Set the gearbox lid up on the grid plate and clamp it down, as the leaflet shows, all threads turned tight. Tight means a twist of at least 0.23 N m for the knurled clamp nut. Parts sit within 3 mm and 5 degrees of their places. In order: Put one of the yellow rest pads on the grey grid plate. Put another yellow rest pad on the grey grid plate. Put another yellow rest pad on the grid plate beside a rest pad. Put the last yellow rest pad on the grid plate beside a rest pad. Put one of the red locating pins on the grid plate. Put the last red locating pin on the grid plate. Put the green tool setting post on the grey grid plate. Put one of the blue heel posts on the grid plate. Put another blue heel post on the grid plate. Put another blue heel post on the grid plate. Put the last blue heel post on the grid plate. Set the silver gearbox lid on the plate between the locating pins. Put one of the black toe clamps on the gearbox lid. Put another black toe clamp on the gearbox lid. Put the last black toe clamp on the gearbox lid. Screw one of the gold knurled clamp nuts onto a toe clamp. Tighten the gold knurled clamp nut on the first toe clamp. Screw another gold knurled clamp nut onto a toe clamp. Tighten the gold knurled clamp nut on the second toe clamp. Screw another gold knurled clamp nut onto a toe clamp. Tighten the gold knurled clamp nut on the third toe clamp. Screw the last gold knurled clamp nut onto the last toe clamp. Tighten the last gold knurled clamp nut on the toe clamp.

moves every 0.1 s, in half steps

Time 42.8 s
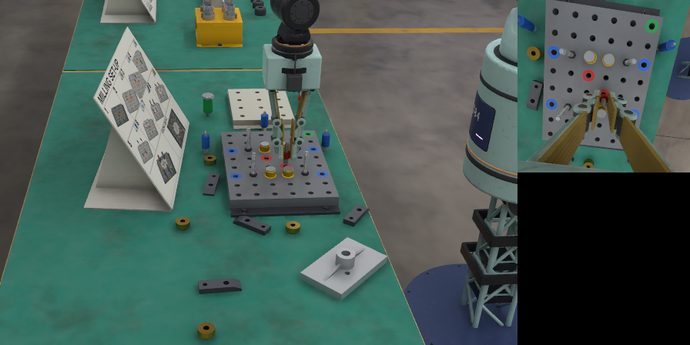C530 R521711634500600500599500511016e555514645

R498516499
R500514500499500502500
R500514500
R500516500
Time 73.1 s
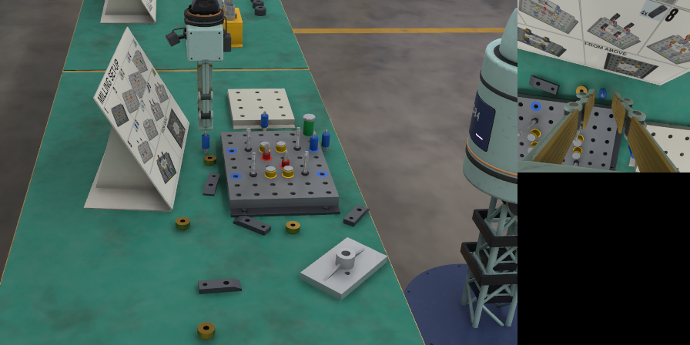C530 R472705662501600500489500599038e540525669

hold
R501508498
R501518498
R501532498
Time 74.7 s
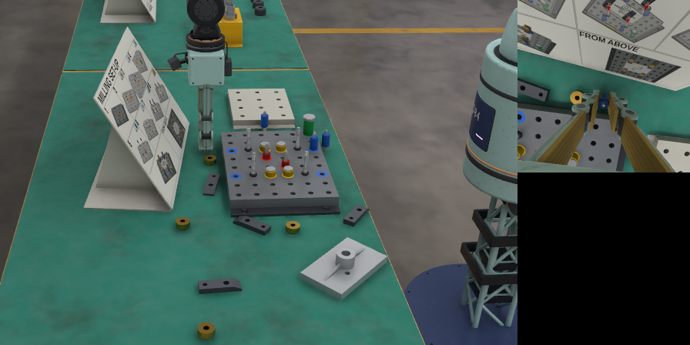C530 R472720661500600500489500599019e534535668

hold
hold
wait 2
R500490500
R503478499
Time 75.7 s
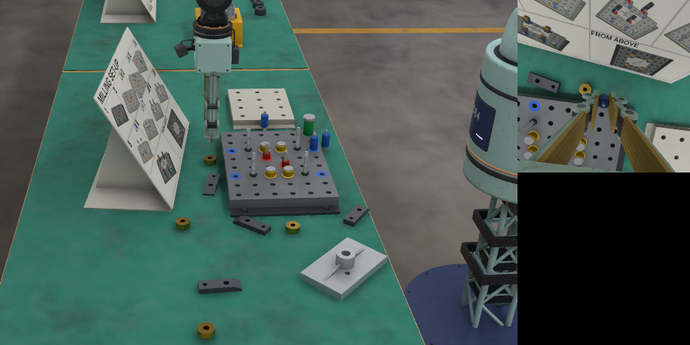C530 R477710659499600500489500599018e540526666

R553486464
R552498466
R537508476
R521510487
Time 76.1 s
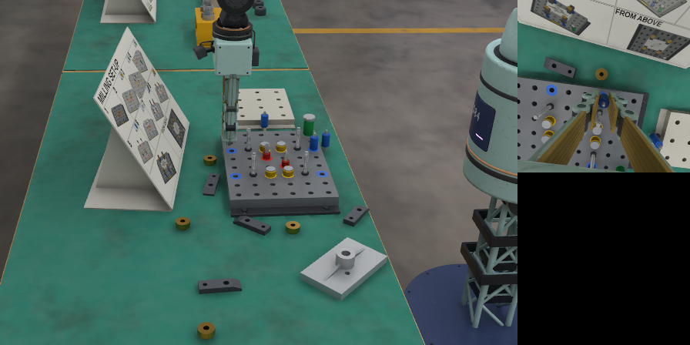C530 R488709651499600500489499599018e545521660

R506508497
hold
R500500500
hold
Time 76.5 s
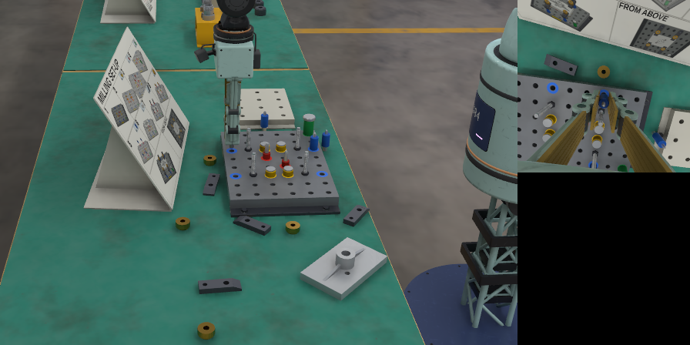C530 R488710651500600500489500599018e544522660

hold
R500506500
R502512501
R500514500
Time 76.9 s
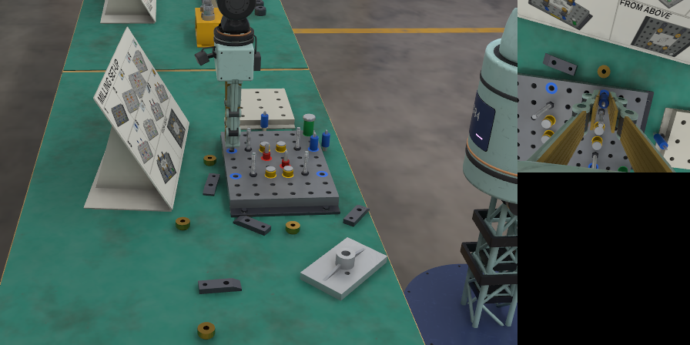C530 R489712651500600500489500599018e543523660

R500512500
R500514500
R500516500
R500512500
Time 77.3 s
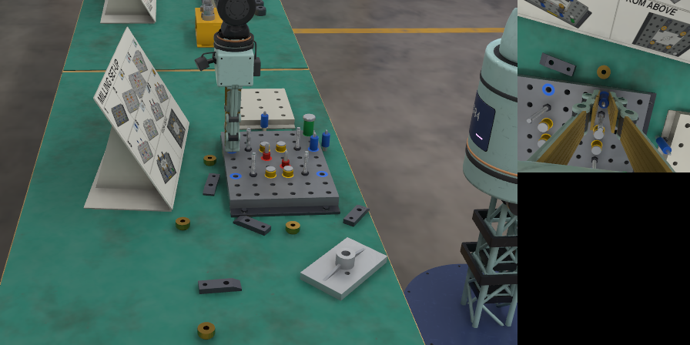C530 R489715651500600500489500599018e542525660

R500508500
hold
hold
R500500500500500500512
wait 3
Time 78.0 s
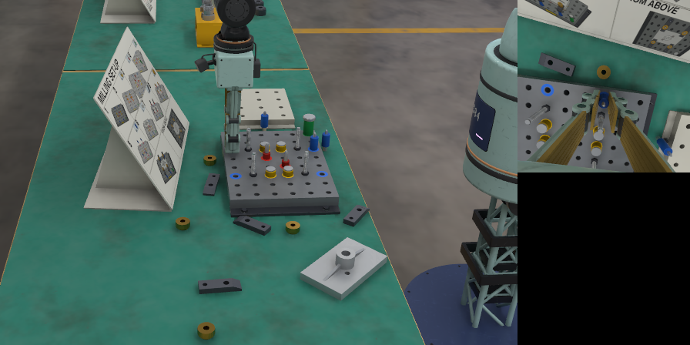C530 R489716651500600500489500599018e541526660

hold
hold
hold
hold
hold
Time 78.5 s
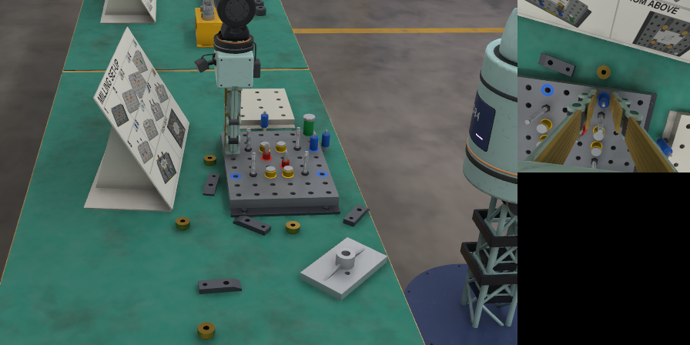C530 R489716651500600500489500599031e541526660

R500490500
R501476498
R501456498
R500442500500502500507
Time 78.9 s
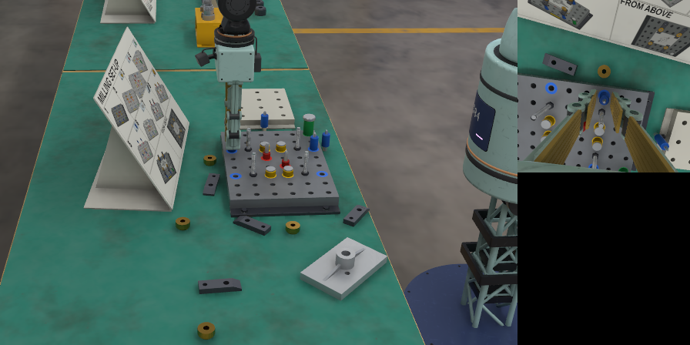C530 R489711651500600500489500599031e544522660

R504442509500508500500
R508452518501516498500
R514466531501530498500
R520474544501542498500
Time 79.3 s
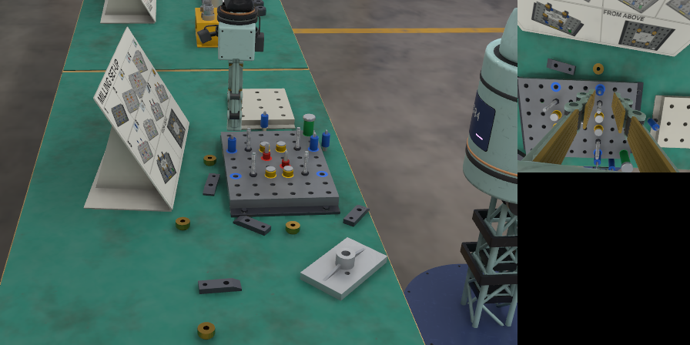C530 R490700655499600500503500600038e551514663

R524484551498548499500
R525490552498550499500
R524496554501552498500
R524500554501552498500
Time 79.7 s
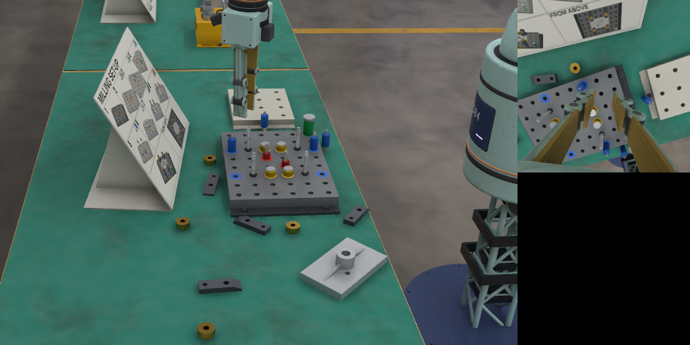C530 R496697666499600499540501592038e554509671

R524506554501552498500
R525506552501552498500
R525508552501552498500
R524510554503550499500
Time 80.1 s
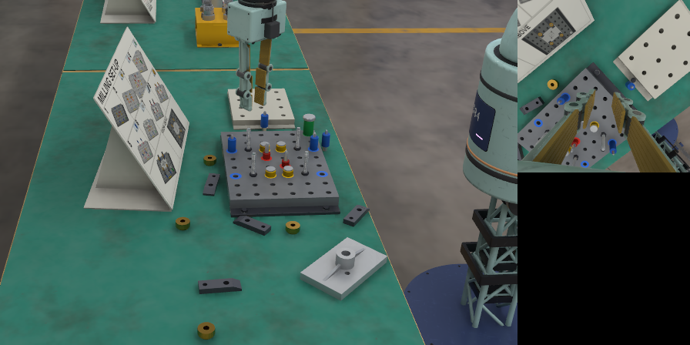C530 R501698676499600499570501572038e554508680

R524514554503550499500
R525516549501550498500
R520520544501544498500
R515520537503536499500
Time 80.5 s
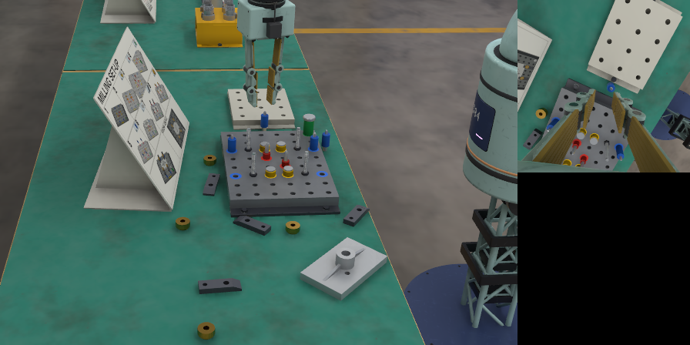C530 R507702689499600499593501536038e554509687

R512518523503524499500
R509516512501512498500
R503510506501504498500
hold
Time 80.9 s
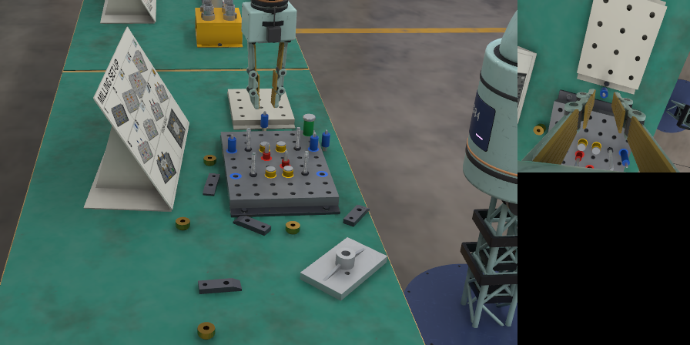C530 R508706693500600499597500524038e552511690

R501498498502500501500
hold
R500500500
hold
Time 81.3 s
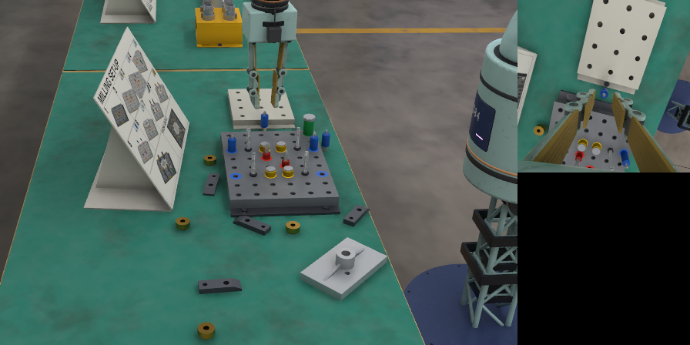C530 R508705693500600500597500524038e552511689

R500508500
R500516500
R499530502
R501542503
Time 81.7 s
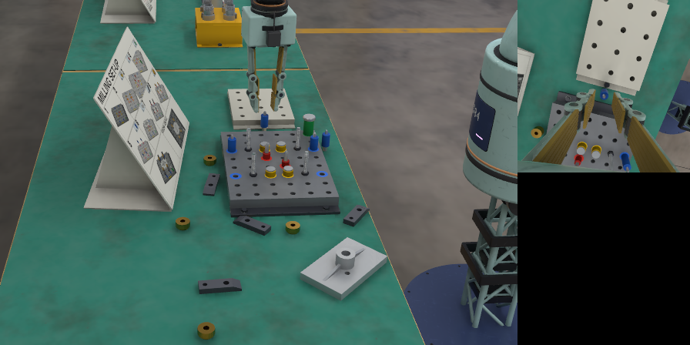C530 R508709693500600500597500524038e550514690

R502548501
R500546500
R500534500
R500520500
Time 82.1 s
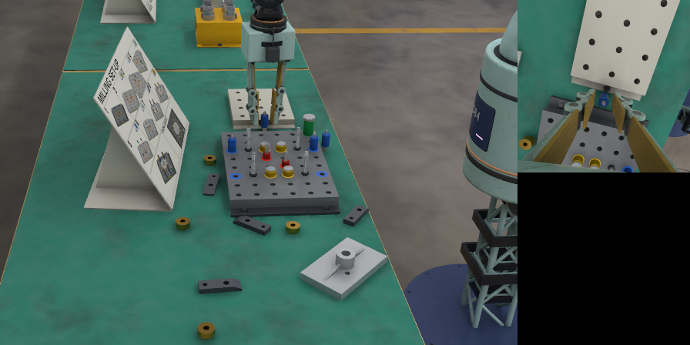C530 R508719693500600500597500524038e543521690

R500508500
R500502500
hold
R500500500500500500462
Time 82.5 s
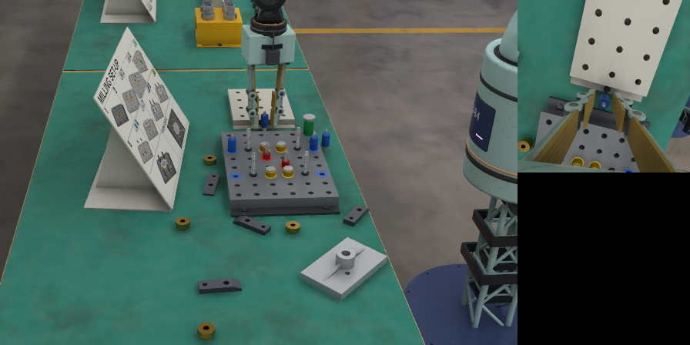C530 R508720693500600500597500524038e543522690

hold
hold
hold
hold
